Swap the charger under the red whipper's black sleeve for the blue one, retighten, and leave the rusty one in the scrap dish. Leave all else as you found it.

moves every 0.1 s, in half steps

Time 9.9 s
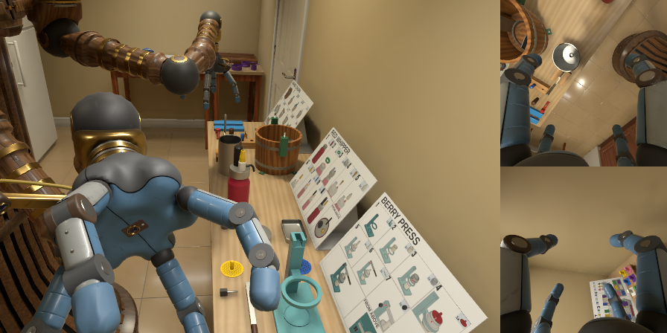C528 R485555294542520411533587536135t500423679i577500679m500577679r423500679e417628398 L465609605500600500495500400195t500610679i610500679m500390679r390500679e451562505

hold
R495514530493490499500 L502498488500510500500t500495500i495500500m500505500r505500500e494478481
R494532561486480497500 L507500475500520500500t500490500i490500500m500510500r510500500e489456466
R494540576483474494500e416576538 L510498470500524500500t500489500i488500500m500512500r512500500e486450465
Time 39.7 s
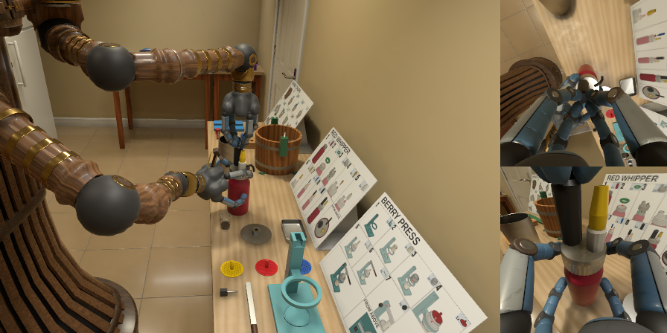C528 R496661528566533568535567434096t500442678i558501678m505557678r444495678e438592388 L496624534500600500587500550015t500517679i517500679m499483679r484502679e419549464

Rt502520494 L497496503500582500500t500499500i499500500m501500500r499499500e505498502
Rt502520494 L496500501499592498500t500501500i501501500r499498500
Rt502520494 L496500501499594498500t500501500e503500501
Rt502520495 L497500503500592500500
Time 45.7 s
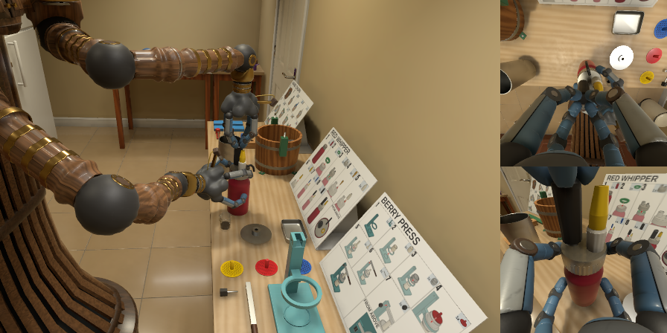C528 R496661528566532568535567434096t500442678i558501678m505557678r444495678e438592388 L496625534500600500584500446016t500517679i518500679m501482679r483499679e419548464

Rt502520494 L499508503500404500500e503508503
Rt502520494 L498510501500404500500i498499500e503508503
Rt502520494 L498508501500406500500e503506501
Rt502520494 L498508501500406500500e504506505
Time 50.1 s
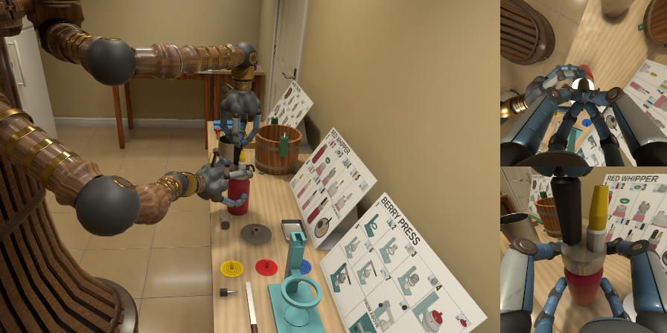C528 R496661528566532568535567434096t500441678i558501678m505557678r444494678e438592388 L496623534500600500532500595014t500517679i518500679m500483679r483500679e419546464

Rt502520494 L496508501500560500500
Rt502520494 L497518503
Rt502520494 L497516503500472500500e507512506
Rt502520494 L499510503500428500500i499500500r499500500e506506504
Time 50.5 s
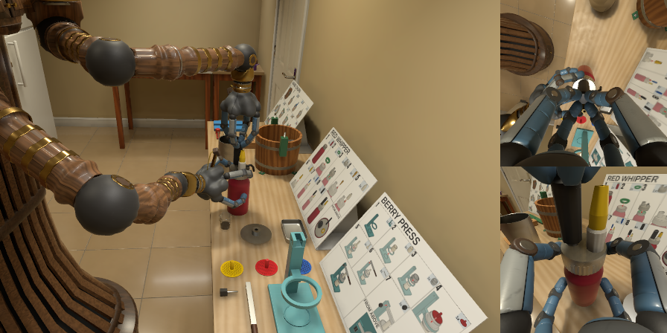C528 R496661528566532568535567434096t500441678i558501678m505557678r444494677e438592388 L496624534500600500533500594013t500516678i519500679m500483679r483499678e419546464

Rt502520494 L499510503500410500500t500502501e503506503
Rt502520495 L498510501500406500500i498500500r499501501e503502503
Rt502520495 L498510501498404501500e503508501
Rt502520494 L498510501498404501500t500502501e506510504
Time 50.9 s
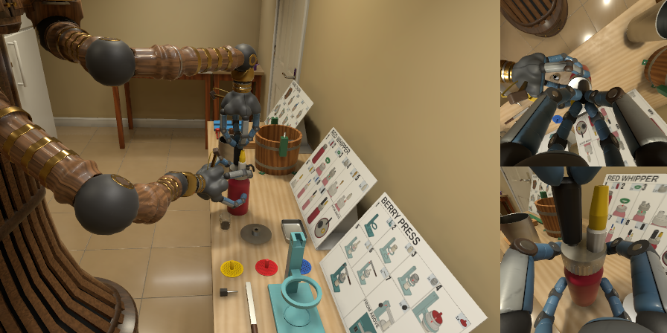C528 R496661528566532568535567434096t500442678i558501678m505557678r444495678e437592388 L496624534500600500463500593014t500516678i518501679m500483679r483500679e419546464

Rt502520494 L496510501500404500500t500502501i498499500e503504503
Rt502520494 L498510501500406500500e503508503
Rt502520494 L498510501498406501500e506510504
Rt502520495 L498510501498404501500t500502501i498499499e507508506
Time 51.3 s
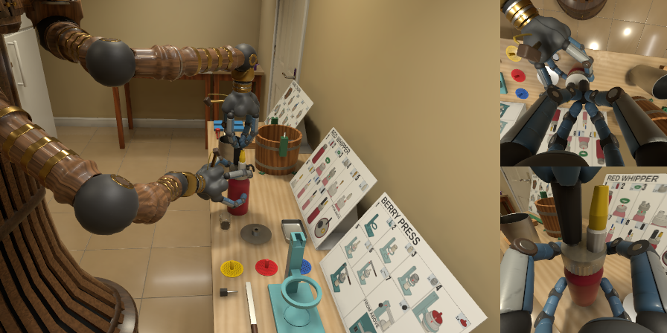C528 R496661528566532568535567434096t500442678i558501678m504557678r444495678e437592388 L496624534500600500411499545014t500517678i518501679m500483679r483500679e419547464

Rt502520495 L498510501499404498500e503502503
Rt502520494 L498510501500406500500t500503502m500499500e503502503
Rt502520494 L498510501500406500500i497498499e503510501
Rt502520494 L498510501500408500500e503512501
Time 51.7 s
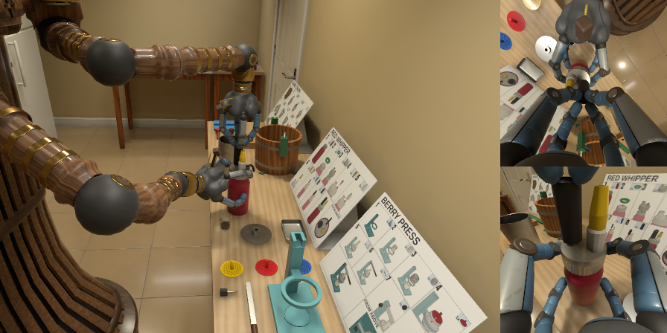C528 R496661528566533568535567434096t500442678i558501678m504557678r444495678e438592388 L496624534500600501403500476015t500517679i518500679m500482679r483500679e419546464

Rt502520494 L496510501499438498500e503506503
Rt502520495 L496510501497474499500
Rt502520495
Rt502520494 Lr500501500
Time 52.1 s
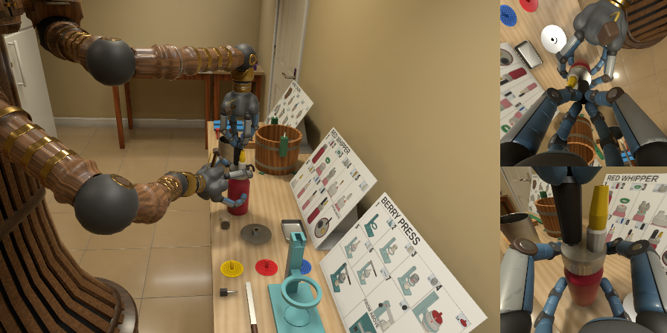C528 R496661528566532568535567434096t500442678i558501678m505557678r444495678e437592388 L496624534500600500409500458016t500517679i517500679m499482679r482500679e419546464

Rt502520494 Lt500505502i500499500m501499501r498501500
Rt502520494 L498504501t500511502i506499500m501492501r492501500
Rt502520494 L498496501500502500500t500516501i512499499m501487500r487501499
Rt502520494 L499492503500524500500t500510499i514499500m501487500r486501500
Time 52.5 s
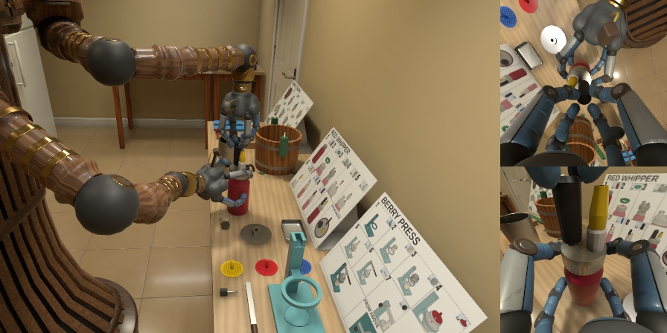C528 R496661528566533568535567434096t500442678i558501678m505557678r444494677e437592388 L496624534500600500408500461037t500530680i524499678m500474679r474500678e419546464

Rt502520495 L499494503500554500500t500502499i507501501m500495500r494500501e503496503
Rt502520495 L497498503500568500500t500497499i502501501r500500501
Rt502520494 L497498503500572500500m500502500
Rt502520494 L499498503499574498500e503498503
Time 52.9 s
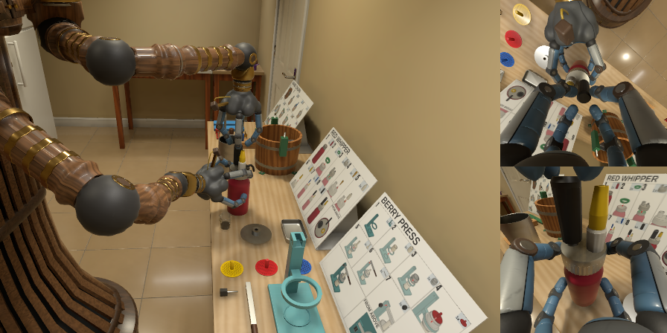C528 R496661528566532568535567434096t500442678i558501678m505557678r444494678e438592388 L496623534500600500400500505039t500529679i529500679m500471679r470501679e419546464

Rt502520494 L498500501500570500500
Rt502520495 L498512501500546500500
Rt502520494 L499526503500518500500
Rt502520494 L497530503
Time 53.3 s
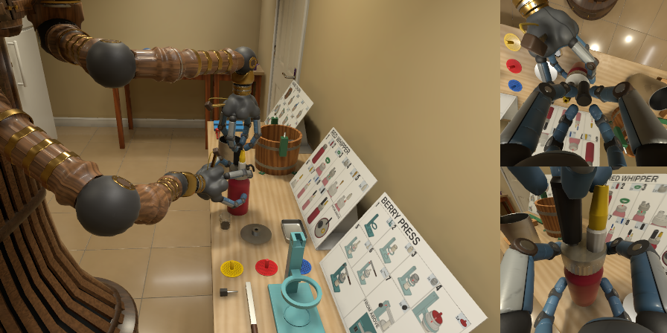C528 R496661528566532568535567434096t500442678i558501678m505557678r444494678e438592388 L496627534500600500409500540038t500529679i529500679m500472679r471501679e419547464

Rt502520494 L497524503
Rt502520495 L498514501
Rt502520495
Rt502520494
Rt502520494
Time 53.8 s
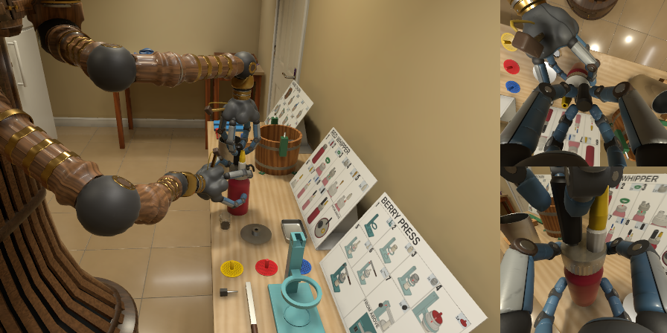C528 R496661528566532568535567434096t500442678i558501678m505557678r444494678e438592388 L496630534500600500408500540038t500529679i529500679m500472679r471501679e419550464

Rt502520494 Lt500498500i498500500m500502500r502499500
Rt502520494 L499498503500498500500t500495500i495500500m500505500r505499500
Rt502520494 L499498503500496500500t500495500i495500500r506500500
Rt502520495 L499500503500496500500t500495500i495500500m500505500r506500500
Rt502520495 L497500503499496498500t500498499i497500499m500503499r503500499
